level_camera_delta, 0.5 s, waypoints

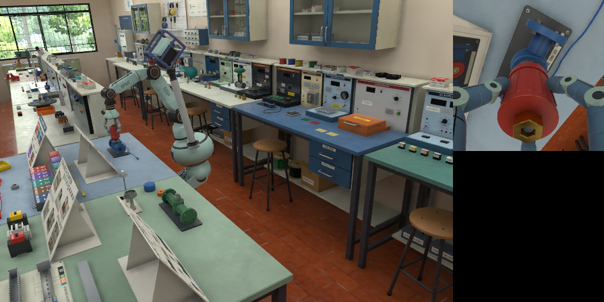R -791 708 2270, 0 100 0, 90 0 44, 48, tips 0 -32 146, 28 15 146, -28 16 146. Base. Camera 1723, -2 37 93, 100 5 0

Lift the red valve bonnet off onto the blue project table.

R499409502500560499485t500518493i478486490m522485489
